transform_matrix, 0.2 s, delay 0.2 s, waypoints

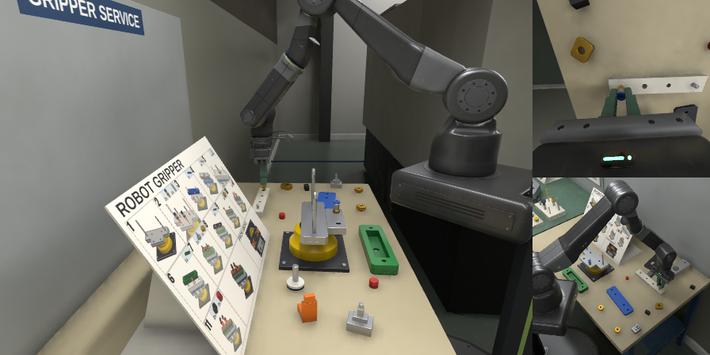R 573 238 836, 0 0 -100, -77 64 0, 14. Base. Camera -294 848 1201, 77 -55 -32, -59 -81 -3
matrix: -0.642 -0.767 0.001 0.573 -0.767 0.642 0.000 0.238 -0.001 -0.001 -1.000 0.836; gripper: 0.014
base: 0.000 0.000 0.000

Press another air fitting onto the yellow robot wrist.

matrix: -0.642 -0.767 0.001 0.502 -0.767 0.642 0.000 0.231 0.000 0.000 -1.000 0.873; gripper: 0.000
